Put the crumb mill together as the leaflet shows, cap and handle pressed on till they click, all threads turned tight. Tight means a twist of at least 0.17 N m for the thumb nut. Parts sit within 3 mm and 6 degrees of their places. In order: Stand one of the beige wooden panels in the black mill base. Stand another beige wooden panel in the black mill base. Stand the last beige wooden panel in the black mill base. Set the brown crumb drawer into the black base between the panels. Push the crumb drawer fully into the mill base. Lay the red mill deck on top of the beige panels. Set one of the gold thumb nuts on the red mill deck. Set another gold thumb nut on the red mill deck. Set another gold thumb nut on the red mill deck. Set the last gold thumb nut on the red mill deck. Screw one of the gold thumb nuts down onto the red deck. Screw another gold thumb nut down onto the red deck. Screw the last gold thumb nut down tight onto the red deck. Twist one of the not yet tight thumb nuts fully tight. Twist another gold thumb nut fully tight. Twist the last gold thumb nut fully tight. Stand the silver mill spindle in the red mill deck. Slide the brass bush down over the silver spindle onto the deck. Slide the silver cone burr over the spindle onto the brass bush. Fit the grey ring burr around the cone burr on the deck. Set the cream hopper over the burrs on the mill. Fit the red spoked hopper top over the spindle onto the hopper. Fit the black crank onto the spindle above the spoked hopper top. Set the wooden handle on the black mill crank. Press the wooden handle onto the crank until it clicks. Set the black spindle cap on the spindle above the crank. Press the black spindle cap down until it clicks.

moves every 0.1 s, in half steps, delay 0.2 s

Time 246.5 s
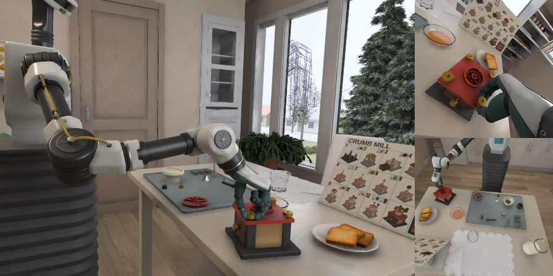C506 R529566430500600501598500521014t515530624i524559625m506559626r490542557l478541551e428526403

R499494502500576500500
R498494499500572500500
R498494499497562500500t509529488r500501500
R497494500497550500500
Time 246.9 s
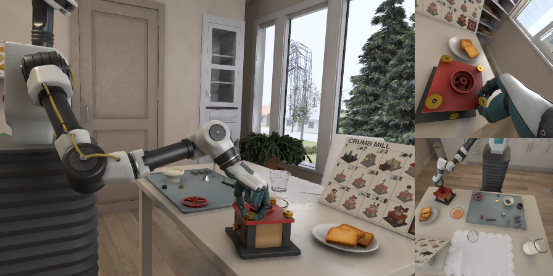C506 R529566430500600501594500467014t510530624i524559625m506560626r490542556l478542551e429536416

R497494500500528500500t513529488m499483491
R496494499500510500500
hold
Rt514529488
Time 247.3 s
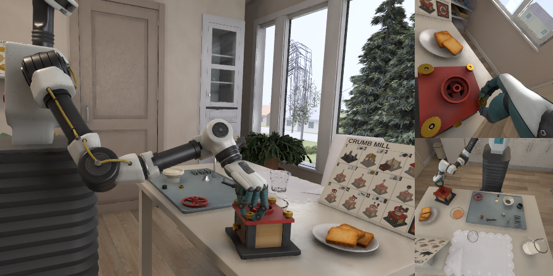C506 R529566430500600500581500442014t508530623i523559625m506560626r490543556l478542551e432539427

Rt510521493i499490497m500487494
Rt503506499i500497499m500496499
R497492500t500499500i500501500m500501500
Rt500497500i499503500m499503500
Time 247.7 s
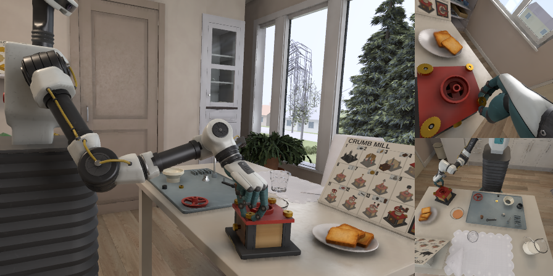C506 R529566429500600500581500441014t509530623i524559625m506560626r490543556l478542551e432539427

R497492500t500495500i500505500m499506500
R499482502t504484500i500517500m500517499r500500503l500499501
R499472502t505487500i500517500m500515499r500498506l500498505
R497468500t505492500i500512500r500496505l500499504
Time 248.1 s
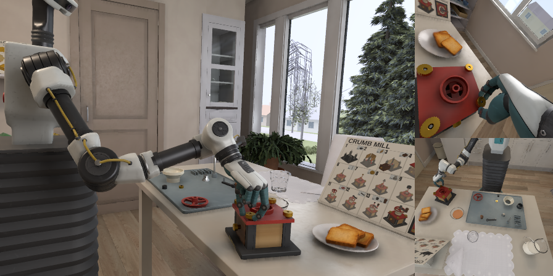C506 R529565429500600500581500441023t509526624i524564625m506565626r490543556l478542551e432539427

R496474502i500503500m500503499r500498505l501499506
R496484502r500501503
Rm501499500r500501503l501499504
Rr500500502l500500502
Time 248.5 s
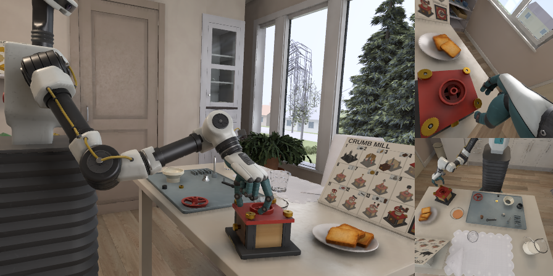C506 R529560429500600500581500441048t514515624i524578625m506578625r490540562l478540555e434538427

hold
R499496502500498500500r500499501l500500501
R497496508500490500500
R494494515500480500500
R492494521500472500500
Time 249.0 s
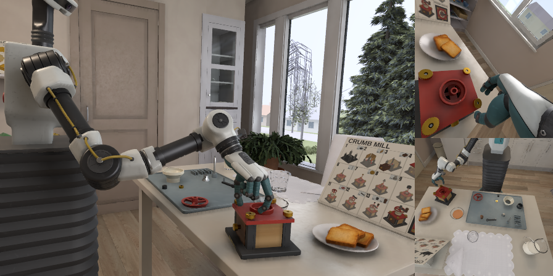C506 R529560430500600500582500442047t514516624i524577625m507577625r490540565l479539559e434538427

R492496526500466500500
R492496526501464498500
R490496528501462498500
R492494526500462500500
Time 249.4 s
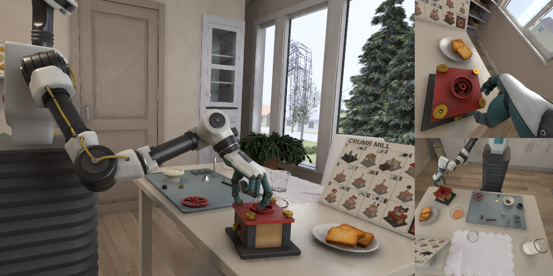C506 R528560434499600500592500461047t514516624i524577625m507577625r490540566l479539560e432538424

R492494529500462500500
R492494529500464500500
R490496528500464500500
R490496528501462498500
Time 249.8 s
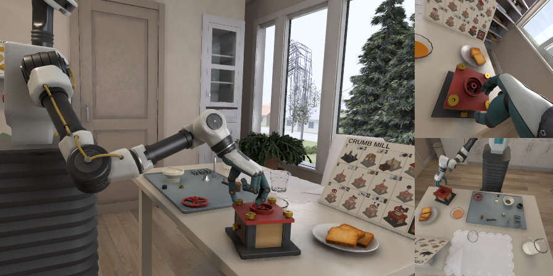C506 R527559440500600500599500488047t514516624i524577625m507577625r490540566l479539560e430537419

R493494527501462498500
R493494527500464500500
R493494527500464500500
R490496528500462500500
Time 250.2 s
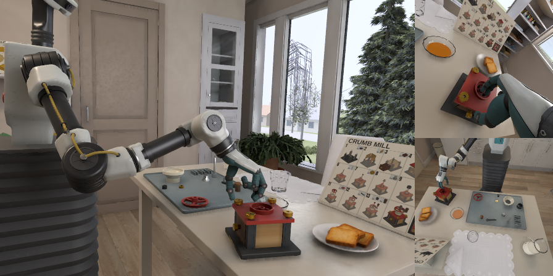C506 R526559445500600500599500515047t514516624i524577625m507577625r490540566l479539560e429535416

R492496526500462500500
R493494527502464501500
R494494525502466501500
R492496521500472500500
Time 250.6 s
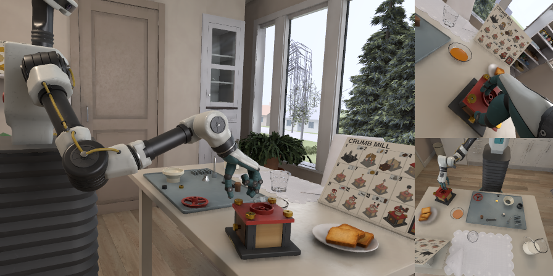C506 R524559451500600499591500541047t514516624i524577625m507577625r490540566l479539560e430534414

R494498515500480500500
R496496509
hold
hold
